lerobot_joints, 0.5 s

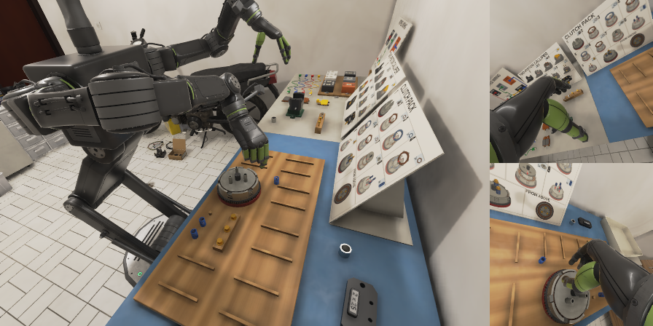R joints 100 15 -106 97 -113 96 -56, 511 -58 120, 2 1 -100, 75 -66 1, 16, tips 15 26 124, 15 68 126, 6 44 74, -10 41 66, -22 39 60. L joints 92 58 -56 105 73 -97 40, 496 293 317, 0 0 -100, -100 0 0, 96, tips 15 12 123, 21 -106 124, 4 -106 125, -13 -107 122, -28 -104 102. Torso joints 374. Base. Camera 624 -566 505, -23 77 -60, 97 24 -7
{"right_j1.pos": 100.4, "right_j2.pos": 14.7, "right_j3.pos": -105.7, "right_j4.pos": 97.1, "right_j5.pos": -113.4, "right_j6.pos": 95.8, "right_j7.pos": -55.9, "right_grip.pos": 16, "right_thumb_x.pos": 15.3, "right_thumb_y.pos": 25.5, "right_thumb_z.pos": 124.4, "right_index_x.pos": 15.1, "right_index_y.pos": 68.4, "right_index_z.pos": 125.5, "right_middle_x.pos": 6.3, "right_middle_y.pos": 43.7, "right_middle_z.pos": 74.1, "right_ring_x.pos": -10.1, "right_ring_y.pos": 40.6, "right_ring_z.pos": 66.2, "right_little_x.pos": -21.6, "right_little_y.pos": 39.3, "right_little_z.pos": 59.5, "left_j1.pos": 91.5, "left_j2.pos": 58.3, "left_j3.pos": -56.0, "left_j4.pos": 105.2, "left_j5.pos": 73.4, "left_j6.pos": -97.1, "left_j7.pos": 40.3, "left_grip.pos": 100, "left_thumb_x.pos": 15.1, "left_thumb_y.pos": 12.0, "left_thumb_z.pos": 123.1, "left_index_x.pos": 21.1, "left_index_y.pos": -105.6, "left_index_z.pos": 124.2, "left_middle_x.pos": 4.0, "left_middle_y.pos": -106.2, "left_middle_z.pos": 125.3, "left_ring_x.pos": -12.5, "left_ring_y.pos": -106.9, "left_ring_z.pos": 121.5, "left_little_x.pos": -28.1, "left_little_y.pos": -104.4, "left_little_z.pos": 102.2, "t1.pos": 374.0, "forward.pos": 0.0, "left.pos": 0.0, "turn_left.pos": 0.0}

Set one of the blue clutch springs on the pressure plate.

{"right_j1.pos": 94.5, "right_j2.pos": 6.1, "right_j3.pos": -108.0, "right_j4.pos": 78.3, "right_j5.pos": -115.5, "right_j6.pos": 90.8, "right_j7.pos": -60.6, "right_grip.pos": 16, "right_thumb_x.pos": 15.4, "right_thumb_y.pos": 24.8, "right_thumb_z.pos": 124.4, "right_index_x.pos": 14.9, "right_index_y.pos": 68.0, "right_index_z.pos": 125.5, "right_middle_x.pos": 6.0, "right_middle_y.pos": 43.9, "right_middle_z.pos": 73.6, "right_ring_x.pos": -10.1, "right_ring_y.pos": 40.6, "right_ring_z.pos": 65.9, "right_little_x.pos": -20.9, "right_little_y.pos": 39.3, "right_little_z.pos": 58.9, "left_j1.pos": 91.6, "left_j2.pos": 58.3, "left_j3.pos": -56.0, "left_j4.pos": 105.4, "left_j5.pos": 73.5, "left_j6.pos": -97.3, "left_j7.pos": 40.5, "left_grip.pos": 100, "left_thumb_x.pos": 15.1, "left_thumb_y.pos": 12.0, "left_thumb_z.pos": 123.1, "left_index_x.pos": 21.1, "left_index_y.pos": -105.6, "left_index_z.pos": 124.2, "left_middle_x.pos": 4.0, "left_middle_y.pos": -106.2, "left_middle_z.pos": 125.3, "left_ring_x.pos": -12.5, "left_ring_y.pos": -106.9, "left_ring_z.pos": 121.5, "left_little_x.pos": -28.1, "left_little_y.pos": -104.4, "left_little_z.pos": 102.2, "t1.pos": 374.0, "forward.pos": 0.0, "left.pos": 0.0, "turn_left.pos": 0.0}
